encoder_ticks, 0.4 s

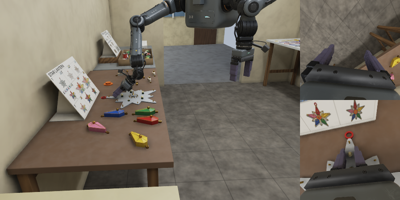R joints 71 15 -127 68 -49 -53 5, 595 -243 27, 63 -43 -65, -57 -82 0, 28. L joints -4 108 -17 129 -62 1 37, 300 450 244, 0 0 -100, 100 0 0, 94. Torso joints 666. Base. Camera 1183 987 545, -53 -75 -39, -81 59 -4
2858,2219,600,2827,1495,1450,2106,28,2000,3277,1854,3511,1340,2062,2467,94,666,0,0,2048

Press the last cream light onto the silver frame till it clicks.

2904,2285,671,2804,1494,1770,1980,28,2001,3277,1854,3511,1340,2062,2467,94,665,0,0,2048
